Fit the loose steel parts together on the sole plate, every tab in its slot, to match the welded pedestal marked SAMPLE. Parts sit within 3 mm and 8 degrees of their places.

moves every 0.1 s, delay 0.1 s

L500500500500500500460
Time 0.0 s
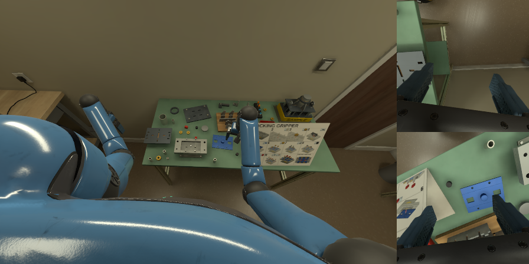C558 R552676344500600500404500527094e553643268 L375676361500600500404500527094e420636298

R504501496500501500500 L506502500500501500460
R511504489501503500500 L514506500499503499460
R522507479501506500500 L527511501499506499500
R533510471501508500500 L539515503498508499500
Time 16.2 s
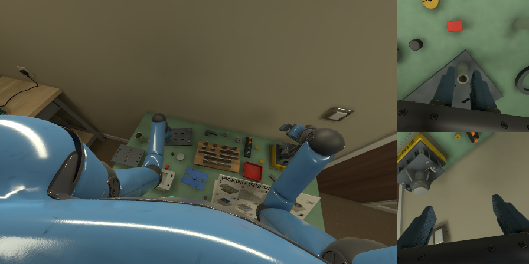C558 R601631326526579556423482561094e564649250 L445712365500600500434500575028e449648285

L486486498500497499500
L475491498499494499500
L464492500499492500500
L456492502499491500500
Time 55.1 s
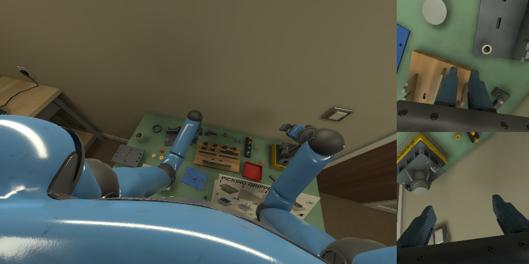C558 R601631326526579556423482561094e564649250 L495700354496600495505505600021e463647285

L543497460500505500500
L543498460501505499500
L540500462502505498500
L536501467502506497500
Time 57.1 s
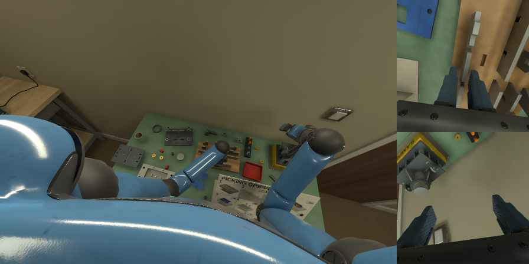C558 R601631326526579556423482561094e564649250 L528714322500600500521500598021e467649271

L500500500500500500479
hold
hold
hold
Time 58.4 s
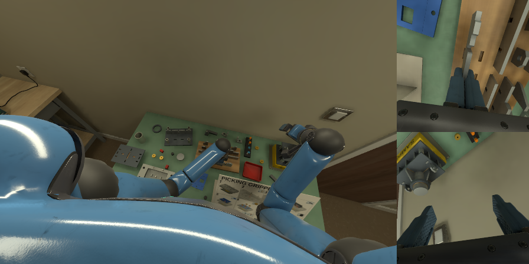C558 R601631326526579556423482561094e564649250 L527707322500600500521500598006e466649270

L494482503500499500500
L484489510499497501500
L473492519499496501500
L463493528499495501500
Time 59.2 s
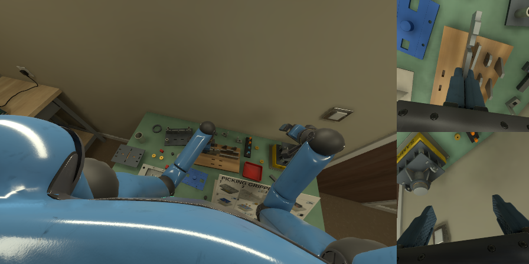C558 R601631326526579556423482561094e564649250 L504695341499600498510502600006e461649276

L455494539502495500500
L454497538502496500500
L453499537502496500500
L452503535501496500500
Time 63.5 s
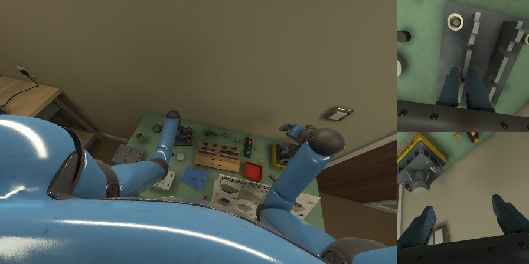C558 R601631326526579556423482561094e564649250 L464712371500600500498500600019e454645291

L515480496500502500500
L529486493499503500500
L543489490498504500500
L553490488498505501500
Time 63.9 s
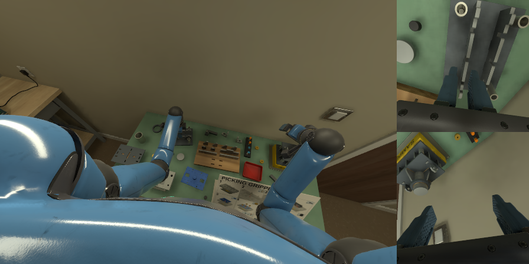C558 R601631326526579556423482561094e565649250 L473704369500600500501500600021e458645290

L557492486498505501500
L557493484498504501500
L557494483498504501500
L556495482498504500500
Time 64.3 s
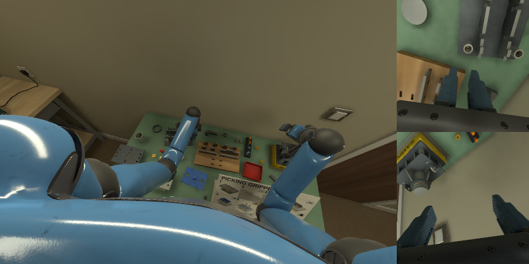C558 R600631326526579556423482561094e564649250 L497700362498600497508503600021e467643291

L556496482499504500500
L556498481499504500500
L557498480500504500500
L556499478501504499500
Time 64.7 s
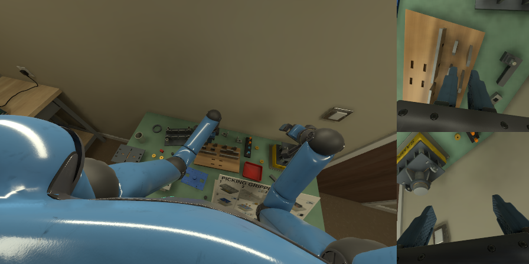C558 R601631326526579556423482561094e564649250 L522699354496600496514505599021e478640292

L551499479502503498500
L545499481502503498500
L536500484502503498500
L526501488502502498500
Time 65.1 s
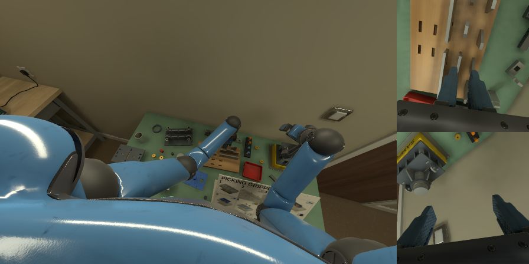C558 R600631326526579556423482561094e564649250 L542699346498600498519502598021e486637291

L515504494501501498500
L506506498
L501505499
hold
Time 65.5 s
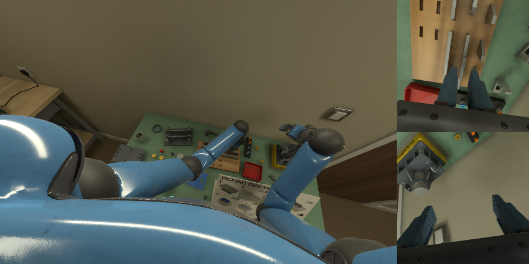C558 R601631326526579556423482561094e564649250 L550701342499600500521500598021e489636291

hold
hold
L499506500
L499513500
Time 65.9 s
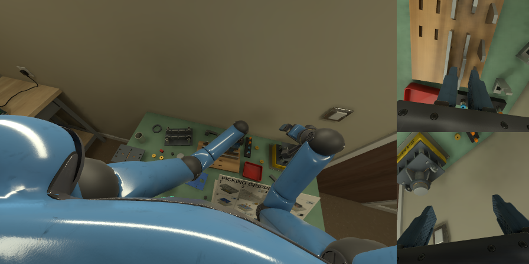C558 R601631326526579556423482561094e564649250 L550701343500600500521500598021e489636291

L499519499
L500520500
L500517500
L500511500
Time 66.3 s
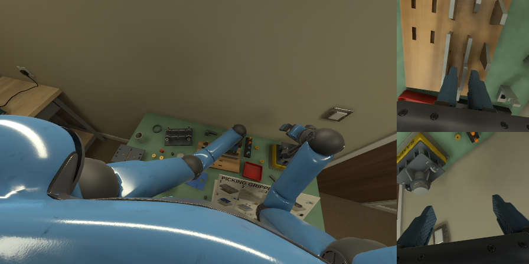C558 R601631326526579556423482561094e564649250 L549710342499600500521500598021e490635291

L500505500
hold
hold
L500500499500500499479
hold
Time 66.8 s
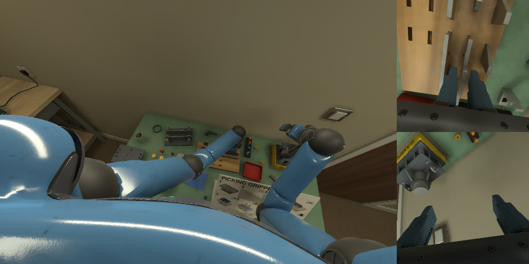C558 R601631326526579556423482561094e564649250 L549712343500600500521500598021e491634292

L500500500
hold
hold
hold
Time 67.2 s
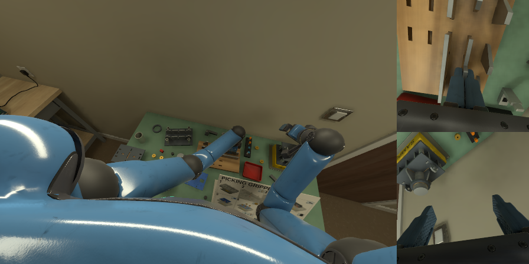C558 R601631326526579556423482561094e564649250 L550712342500600500521500598006e490635292

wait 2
L500490500
L500479500
L500468500
L498462500
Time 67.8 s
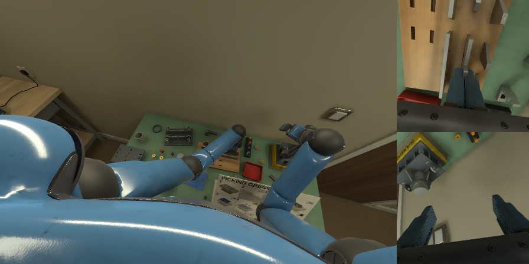C558 R600631326526579556423482561094e564649250 L549708342501600500521500598006e489635291

L492465503500495500500
L485473509500489500500
L474482516500482500500
L464489521500476499500
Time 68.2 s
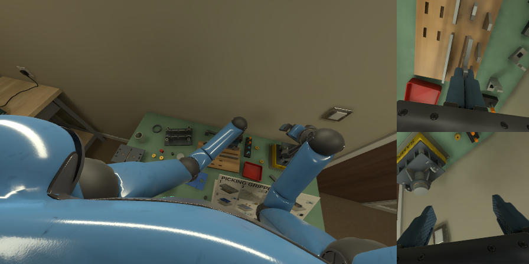C558 R600631326526579556423482561094e564649250 L546693344501600500513499599006e486637290

L459494524501473499500
L458496524501472500500
L458498523500472500500
L458499521500473500500
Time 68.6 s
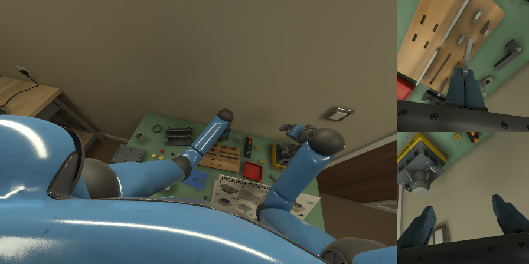C558 R601631326526579556423482561094e564649250 L527690355502600502468499595006e476640292

L457500520500474500500
L456501520500474500500
L455502519500473500500
L455502517500474500500
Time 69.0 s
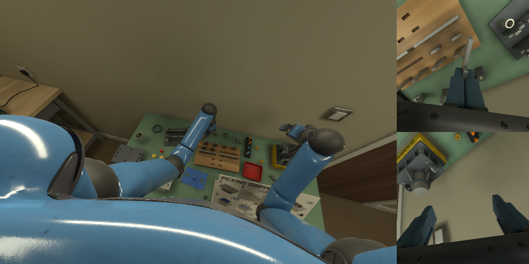C558 R600631326526579556423482561094e564649250 L508691365501600502433500574006e468642294

L454502516500474500500
L454502515500474500500
L453502513500474500500
L453503512499475500500
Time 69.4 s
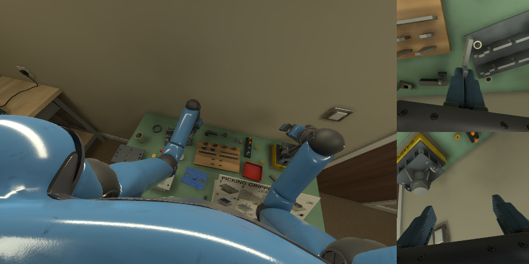C558 R601631326526579556423482561094e564649250 L487692372501600502409500542006e461643295

L455503510499476500500
L458503508499478501500
L466505506499482501500
L475507505499487500500
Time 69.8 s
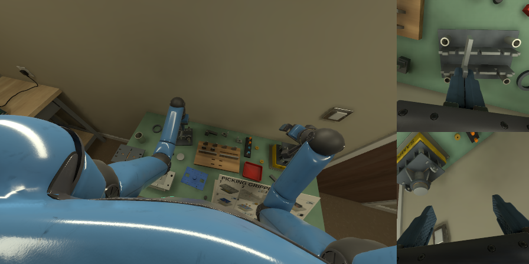C558 R601631326526579556423482561094e564649250 L468694376500600500400500507006e456642297

L487510502500493500500
L497511500
L501507499
hold
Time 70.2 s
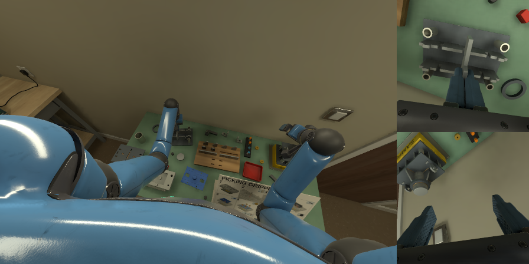C558 R601631326526579556423482561094e565649250 L463699377501600500400501498006e454642297

hold
hold
L500505500
L500512499
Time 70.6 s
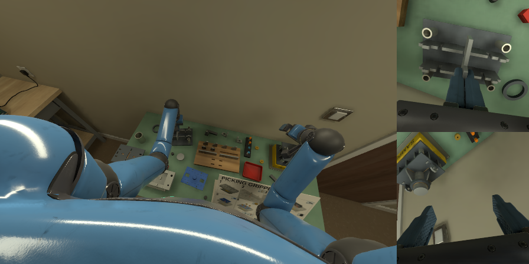C558 R601631326526579556423482561094e564649250 L463701377500600500400500498006e454642298

L500514499
L500515499
L500515500
L500514500
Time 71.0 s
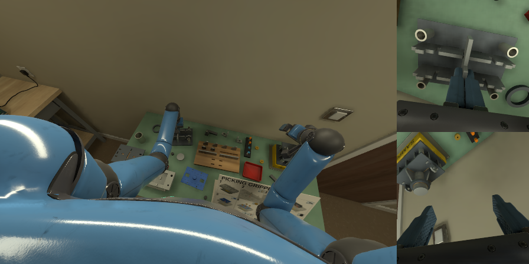C558 R601631326526579556423482561094e564649250 L463707377500600500400500498006e454642297

L500512500
L500511499
hold
hold
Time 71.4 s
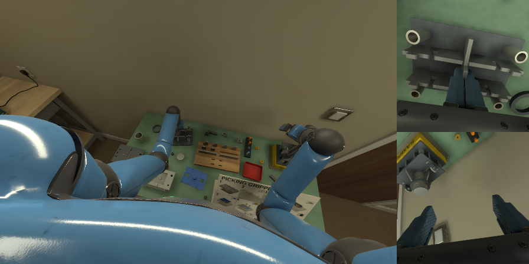C558 R601631326526579556423482561094e564649250 L463712377500600500400500498006e454642298

L500500500
hold
L500501500500500500512
hold
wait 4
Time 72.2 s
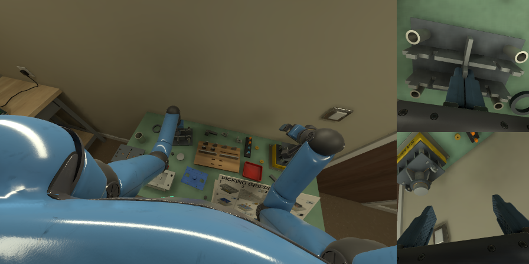C558 R601631326526579556423482561094e564649250 L463713377500600500400500498018e454642299

hold
hold
hold
hold
L500491500
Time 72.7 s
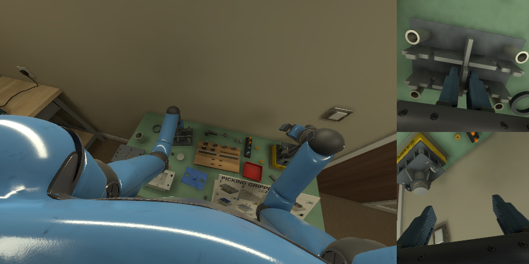C558 R601631326526579556423482561094e564649250 L463713377500600500400500498018e454642299

L500482500500500500503
L502479499
L505481497499502500500
L514485493499508500500
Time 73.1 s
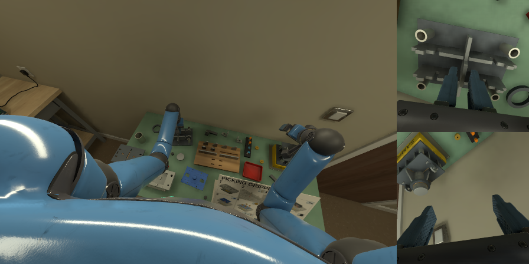C558 R601631326526579556423482561094e564649250 L464705376500600500400500500021e455642297

L525490488499514500500
L534494484499519500500
L540495481499523500500
L542496481499525500500
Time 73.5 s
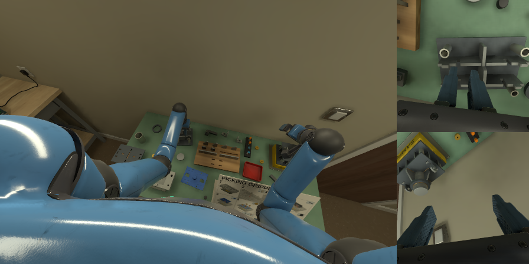C558 R601631326526579556423482561094e564649250 L478701370500600498404500527021e459644293

L543497481499526500500
L542498481500526500500
L542499481500526499500
L542499482499527499500
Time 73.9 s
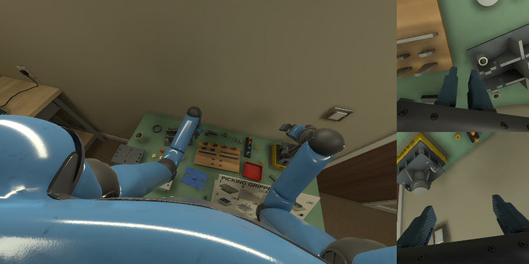C558 R601631326526579556423482561094e564649250 L495700363499600498419500558021e463644290

L542499483499527499500
L542499482500526499500
L542499481500526499500
L542499480500526499500
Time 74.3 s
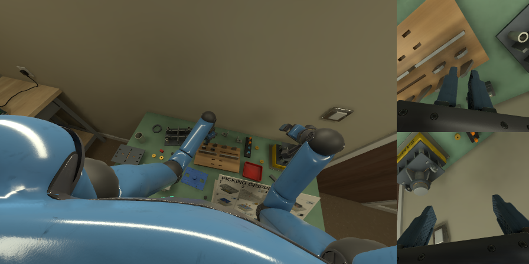C558 R601631326526579556423482561094e564649250 L513700354499600498449501586021e470644289

L542499480500526499500
L541499478501526499500
L540498477501525499500
L538498477500523499500
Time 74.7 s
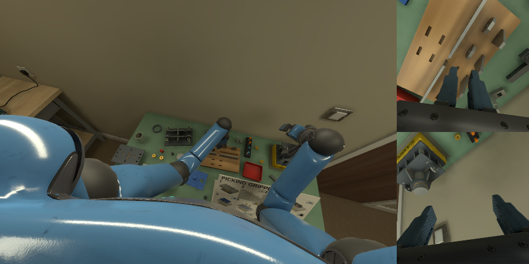C558 R601631326526579556423482561094e564649250 L534700344499600500491500600021e479642287

L535498478500521499500
L527498481500517499500
L521499485500513499500
L512504491500507499500
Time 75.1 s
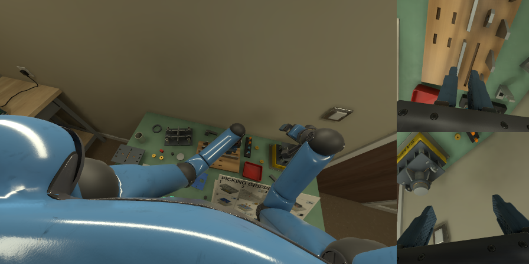C558 R600631326526579556423482561094e564649250 L547699336500600500518500598021e484640285

L504507496500503500500
L501505498
hold
hold
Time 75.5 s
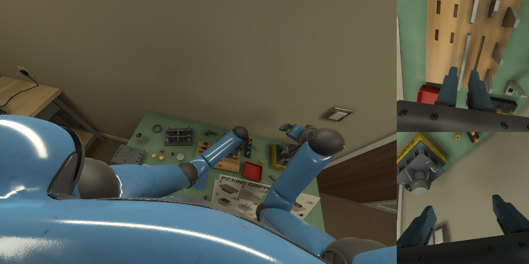C558 R601631326526579556423482561094e564649250 L548701334500600500521500598021e485640285

L500508501
L500518501
L500525500
L500527500
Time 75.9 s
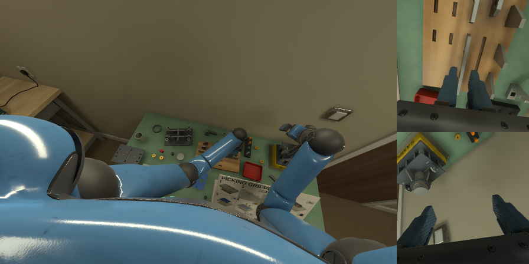C558 R601631326526579556423482561094e564649250 L548707335500600500521500598021e486640285

L500522500
L500515500
L499508500
hold
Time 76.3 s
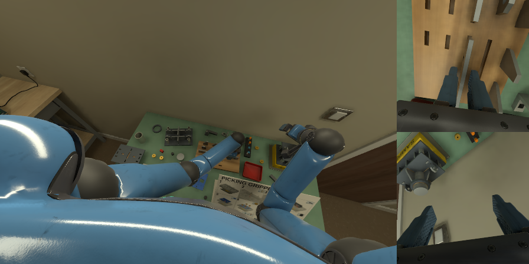C558 R601631326526579556423482561094e564649250 L548716335500600500521500598021e487639286

hold
L500499499500500500479
hold
hold
L500500500
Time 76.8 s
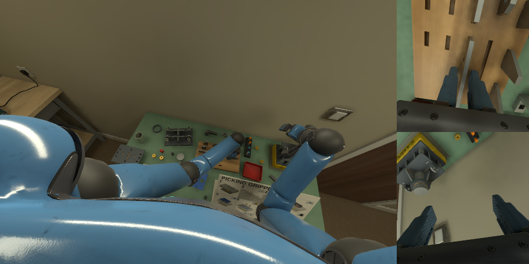C558 R601631326526579556423482561094e564649250 L548716335500600500521500598019e487639286

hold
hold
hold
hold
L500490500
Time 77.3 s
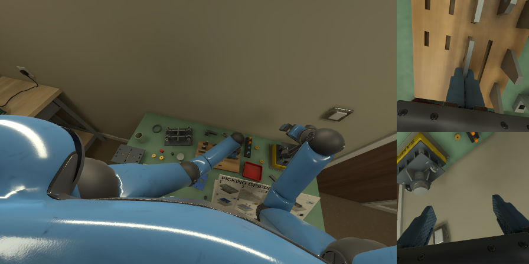C558 R601631326526579556423482561094e564649250 L548716335500600500521500598006e487639286

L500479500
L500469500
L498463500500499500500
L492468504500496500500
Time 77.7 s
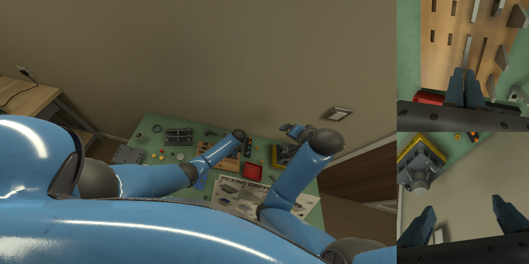C558 R601631326526579556423482561094e564649250 L548705335500600500521500598004e486640285

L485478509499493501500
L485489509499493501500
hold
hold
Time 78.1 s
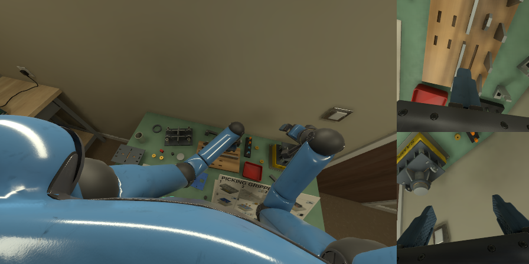C558 R601631326526579556423482561094e564649250 L543697338500600499512501599000e483641285

hold
L507502495501504499521
L514504490501507499500
L513508491501506500500
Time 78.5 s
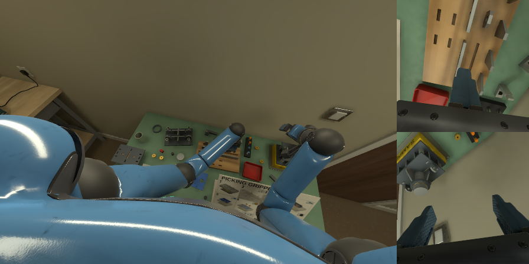C558 R601631326526579556423482561094e564649250 L545698336501600500516500599000e483641285

L508510496500504500500
L503507498
hold
L500500500
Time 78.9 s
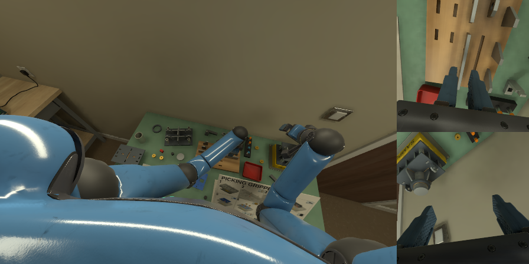C558 R600631326526579556423482561094e564649250 L548701334500600500521500598021e485640285

hold
hold
hold
L500509500
L499518500
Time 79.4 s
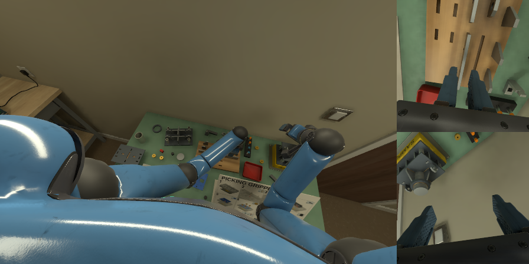C558 R601631326526579556423482561094e564649250 L548701335500600500521500598021e485640285

L499524500
L500527500
L500523500
L500515500
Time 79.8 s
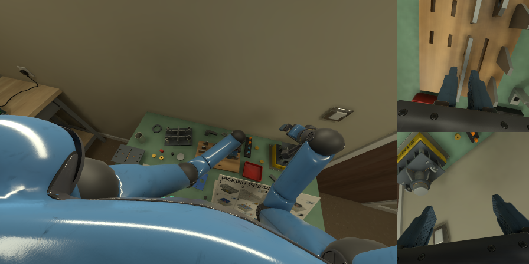C558 R601631326526579556423482561094e564649250 L548713334500600500521500598021e486639286

L500508500
hold
hold
L500499499500500500479
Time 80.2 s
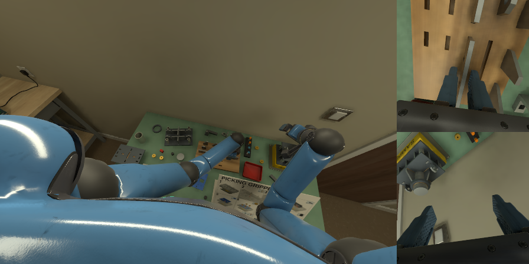C558 R601631326526579556423482561094e564649250 L548716335500600500521500598021e487639286

hold
hold
hold
hold
L499500500
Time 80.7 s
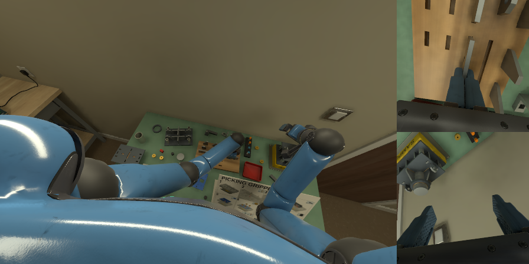C558 R601631326526579556423482561094e564649250 L548716334500600500521500598006e487639286

hold
hold
L500490500
L500479500
L500469500
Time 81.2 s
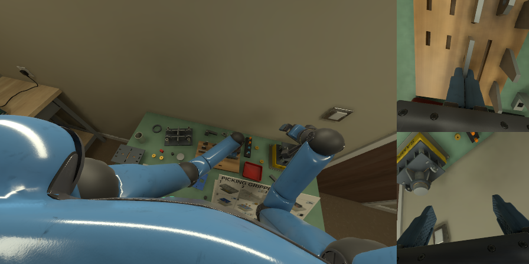C558 R600631326526579556423482561094e564649250 L548713334500600500521500598006e486639286

L499465500
L496471503500498500500
L492480507500495500500
L482486515500488500500
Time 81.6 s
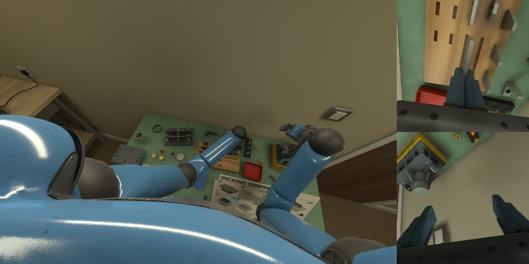C558 R601631326526579556423482561094e564649250 L546699336501600500517500598006e484641285

L471488524501482500500
L463490528501479499500
L460491529500476499500
L457492529500475500500
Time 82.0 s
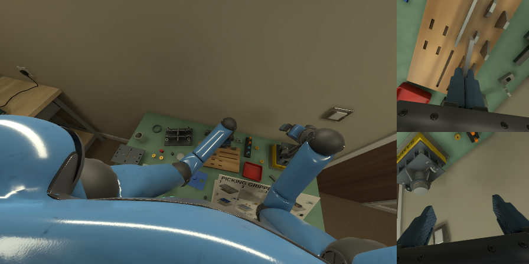C558 R600631326526579556423482561094e564649250 L533696346501600501491499600006e479642286

L457493528501475500500
L457495526501475500500
L456496525500474500500
L454497523500474500500
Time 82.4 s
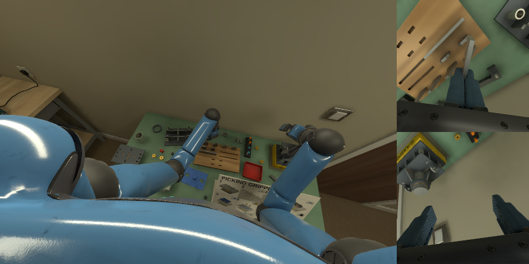C558 R601631326526579556423482561094e564649250 L514693358501600502453499588006e472643289

L453498521500475501500
L452499520500475501500
L452499519500475500500
L451500516499475500500
